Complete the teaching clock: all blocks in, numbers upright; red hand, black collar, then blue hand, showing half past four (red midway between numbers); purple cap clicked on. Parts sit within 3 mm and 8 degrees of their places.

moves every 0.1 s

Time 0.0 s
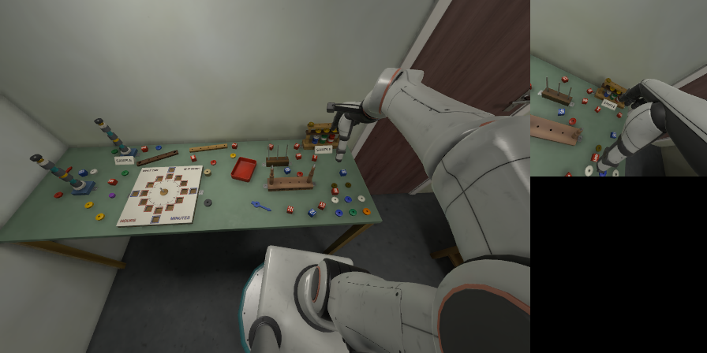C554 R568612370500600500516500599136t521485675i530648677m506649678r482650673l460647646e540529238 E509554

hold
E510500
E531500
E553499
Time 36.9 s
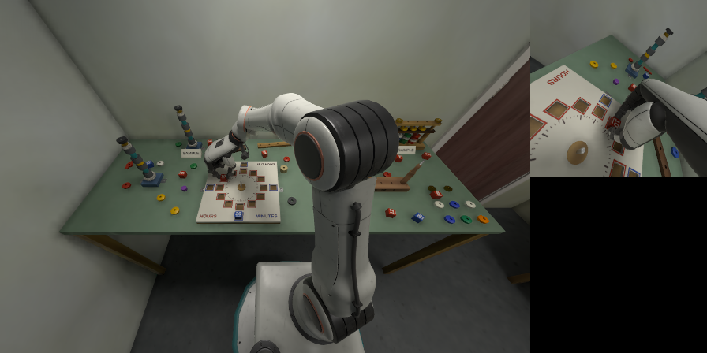C550 R455646372500600500400500500009t522546676i522587678m510565589r486561580l469560572e525537292 E500550

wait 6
R501498499t500507498i501493498
Rt500499500i500499500
Ri500501500
Rt500499500i500502500
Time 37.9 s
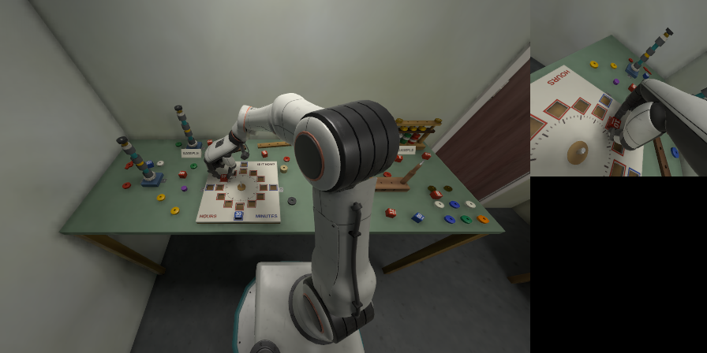C550 R455646372500600500400500500012t522544676i522589678m510565589r486561580l469560572e525537291 E500550

Rt500499500i500502500
Rt500497500i500503500
Rt500491500i500508500m500498506r500497504l501498504
Rm499500506r500498504l500498504
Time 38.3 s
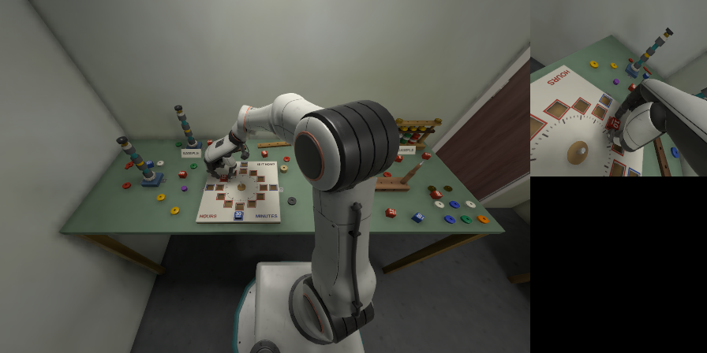C550 R455646372500600500400500500019t522538676i522595678m510563592r486560582l469558574e525537291 E500550

Ri499506500m499499506r500497509l501497508
Rm499500509r500500506l500499505
R502494499m500499505r500499504l501500505
R503484499r500500503l501500502
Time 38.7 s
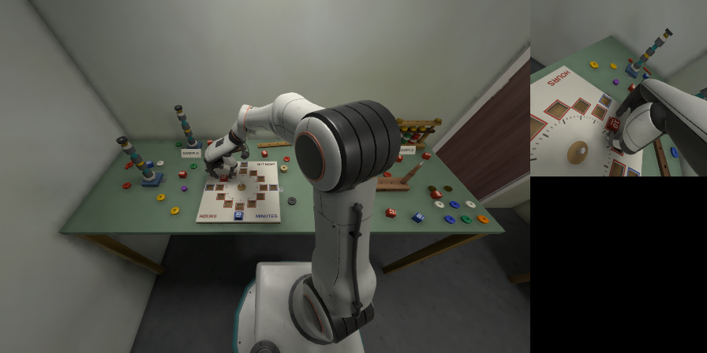C550 R455645371500600500400500500025t522535676i521599678m509563600r486559589l469557580e526537291 E500550

R509475502500503500500m500500503r500500503l501500502
R523473508500509500500r500500503l500500502
R536475513500514500500r500500503l500500502
R544480516500516500500m500500503r500499502
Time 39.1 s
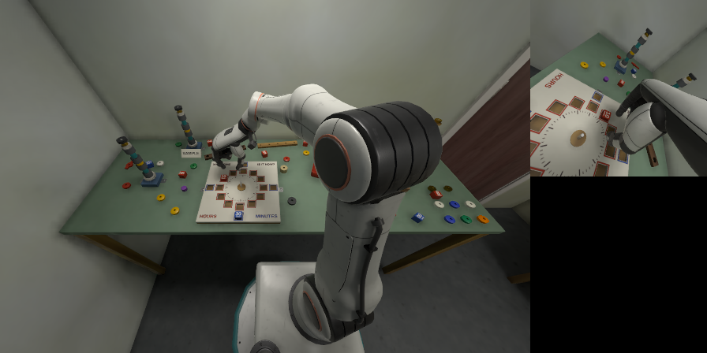C550 R464634375500600500401500512025t522534676i521599678m509562602r486558592l469557583e530534285 E500550

R545487516500517500500r500499502l501499501
R548492517500519500500m500500503l501499501
R548496517500519499500
R547499517500518499500
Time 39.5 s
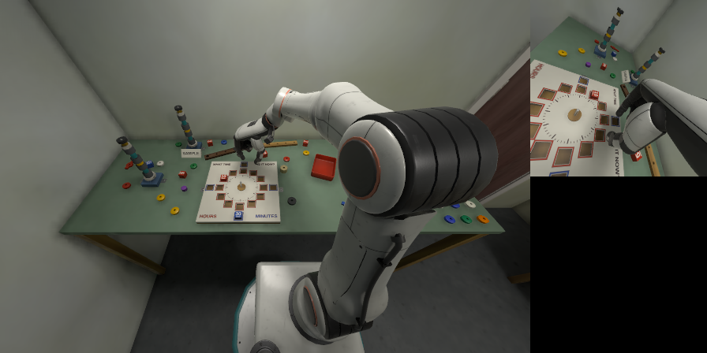C550 R487631383499600500409499542025t522534676i521599678m509562605r486557594l470556584e536532279 E500550

R547500518500518499500
R547500517500519499500
R547499517500519498500
R548499517500519498500
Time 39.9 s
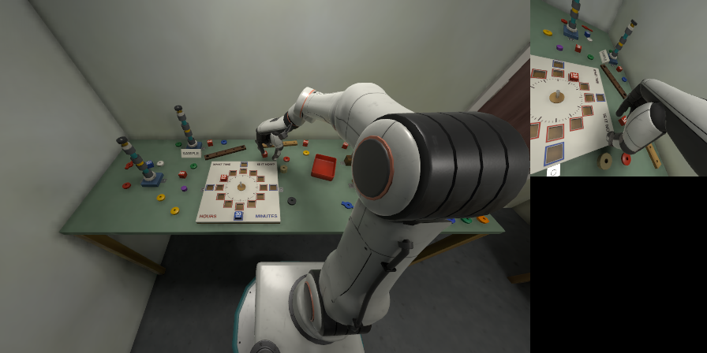C550 R507630391499600499424500566025t522534676i521599678m509562605r486557594l470556584e539531277 E500550

R548500517500518499500
R548500517501518499500
R547500518501518499500
R546500518500519498500
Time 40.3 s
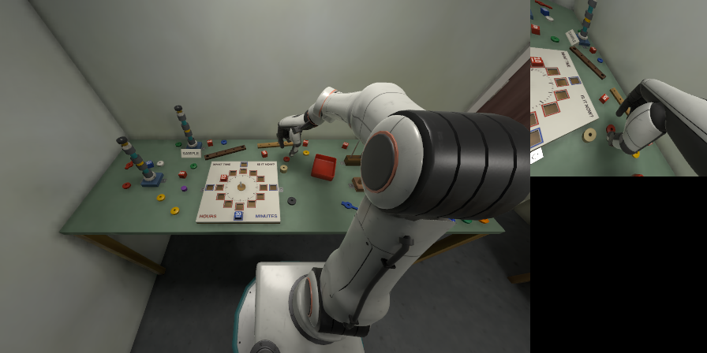C550 R527631399498600499445500584025t522534676i521599678m509562605r486557594l470556584e541531278 E500550

R546500517500519498500
R547500517501518498500
R548500518501518499500
R548500518501519499500
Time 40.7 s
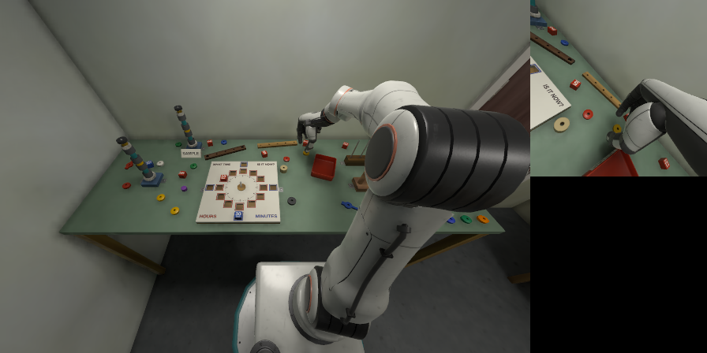C550 R548631407498600499471500596025t522534676i521599678m509562605r486557594l470556584e544532281 E500550

R547500517500519498500
R546500517500519498500
R547500518501519498500
R548500518501519499500
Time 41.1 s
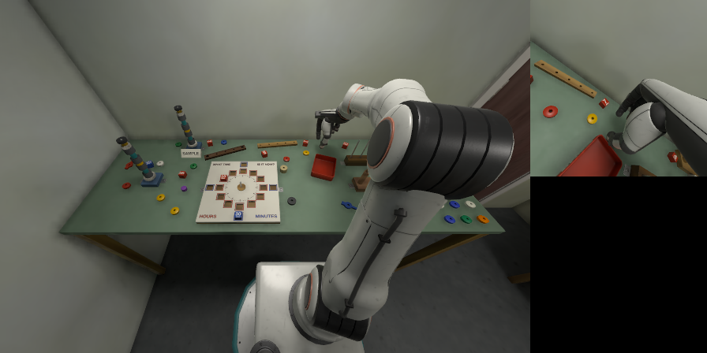C550 R568631415499600500499500600025t522534676i521599678m509562605r486557594l470556584e547534286 E500550

R547500518500518499500
R546501517500518498500
R546502517501519498500
R543505517501518498500
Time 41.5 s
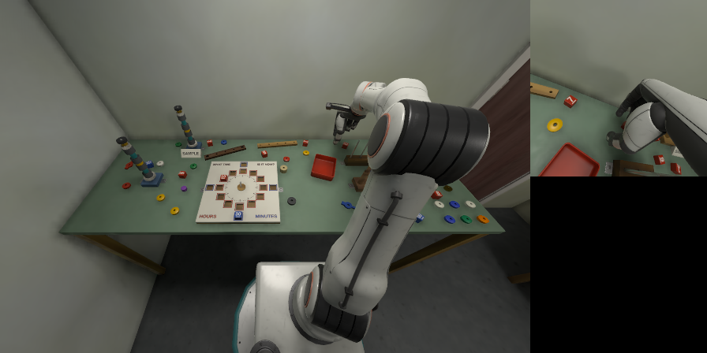C550 R588632422498600500527501596025t522534676i521599678m509562605r486557594l470556584e552538294 E500550

R541507515500516498500
R537509514500514498500
R530509512501512499500
R524511509501510499500
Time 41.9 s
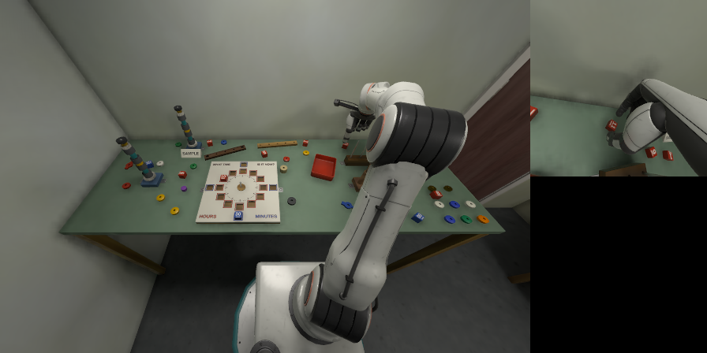C550 R603635428498600500545501589025t522534676i521599678m509562605r486557594l470556584e557543302 E500550

R518511506500508498500
R511511505500505498500
R505509503
R502505501501501499500
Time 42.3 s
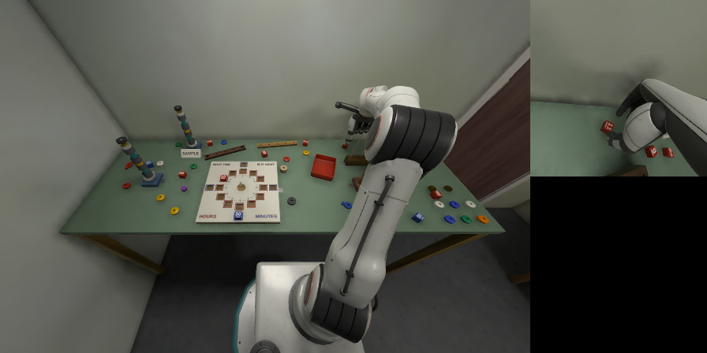C550 R608640430499600499551501586025t522534676i521599678m509562605r486557594l470556584e559546306 E500550

hold
R499499499
hold
hold
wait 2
